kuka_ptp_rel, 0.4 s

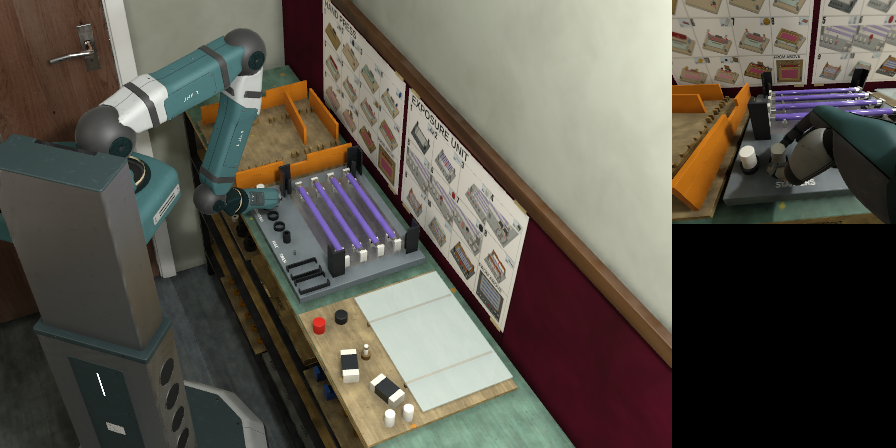R joints 29 76 132 -82 55, 422 -163 869, 64 21 -74, 33 -94 2, 14, tips 15 27 124, 15 68 126, 7 44 64. Torso joints 811. Base. Camera -989 -807 2225, 70 22 -68, 31 -95 0

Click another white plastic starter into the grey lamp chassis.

PTP_REL {A1 -0.13, A2 -1.07, A3 0.84, A4 0.22, A5 0.08}
GRIP(16.2)
SET_index({index_x 0.0, index_y -1.6, index_z -0.1})
SET_middle({middle_x 0.0, middle_y -0.1, middle_z 5.1})
